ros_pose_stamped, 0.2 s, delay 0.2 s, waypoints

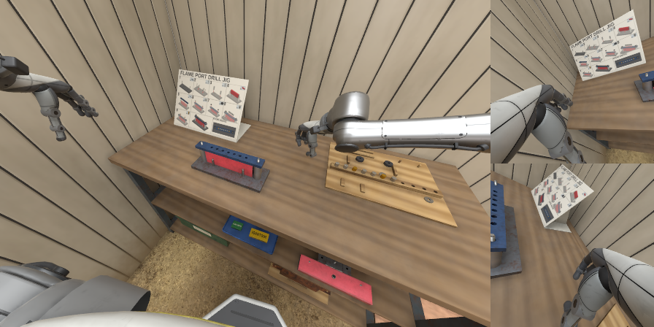R 662 -79 118, -1 -1 -100, 87 49 -1, 28, tips 14 19 123, 17 80 124, 6 47 80, -11 43 71. L 415 561 284, 0 0 -100, -94 -35 0, 104, tips 9 10 133, 25 -112 135, 6 -113 135, -11 -113 131. Base. Camera 134 21 516, 70 17 -69, 24 -97 0
right_pose: {position: {x: 0.6615, y: -0.0792, z: 0.1176}, orientation: {x: -0.502, y: -0.865, z: 0.005, w: 0.002}}
right_gripper: {position: 0.0282}
right_thumb: {thumb_x: 0.0145, thumb_y: 0.0193, thumb_z: 0.1230}
right_index: {index_x: 0.0166, index_y: 0.0801, index_z: 0.1235}
right_middle: {middle_x: 0.0064, middle_y: 0.0472, middle_z: 0.0803}
right_ring: {ring_x: -0.0107, ring_y: 0.0434, ring_z: 0.0714}
left_pose: {position: {x: 0.4149, y: 0.5614, z: 0.2836}, orientation: {x: 0.821, y: -0.571, z: 0.001, w: 0.000}}
left_gripper: {position: 0.1037}
left_thumb: {thumb_x: 0.0088, thumb_y: 0.0099, thumb_z: 0.1331}
left_index: {index_x: 0.0249, index_y: -0.1125, index_z: 0.1348}
left_middle: {middle_x: 0.0065, middle_y: -0.1126, middle_z: 0.1353}
left_ring: {ring_x: -0.0114, ring_y: -0.1133, ring_z: 0.1313}
base: {forward: 0.0000, left: 0.0000, turn_left: 0.000}

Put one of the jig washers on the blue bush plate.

right_pose: {position: {x: 0.6769, y: -0.1860, z: 0.1041}, orientation: {x: -0.368, y: -0.930, z: 0.008, w: 0.004}}
right_gripper: {position: 0.0264}
right_thumb: {thumb_x: 0.0145, thumb_y: 0.0213, thumb_z: 0.1220}
right_index: {index_x: 0.0166, index_y: 0.0811, index_z: 0.1235}
right_middle: {middle_x: 0.0064, middle_y: 0.0474, middle_z: 0.0807}
right_ring: {ring_x: -0.0107, ring_y: 0.0434, ring_z: 0.0720}
left_pose: {position: {x: 0.4150, y: 0.5609, z: 0.2839}, orientation: {x: 0.818, y: -0.575, z: 0.000, w: 0.001}}
base: {forward: 0.0000, left: 0.0002, turn_left: 0.000}
